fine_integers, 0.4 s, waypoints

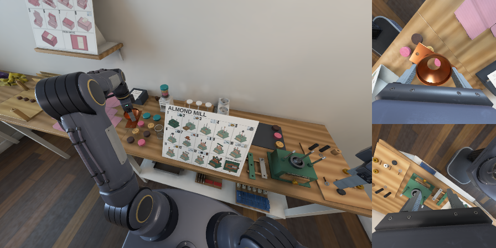R 271 -410 281, 0 0 -100, -64 77 0, 66. L 461 446 152, 0 0 -100, 75 66 1, 87. Base. Camera 47 19 657, 63 16 -76, 24 -97 0
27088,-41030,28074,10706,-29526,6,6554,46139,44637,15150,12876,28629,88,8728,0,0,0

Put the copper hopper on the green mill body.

27094,-41030,28076,10710,-29534,6,6554,38280,33454,20055,12889,28661,-3,8043,-1,3,1
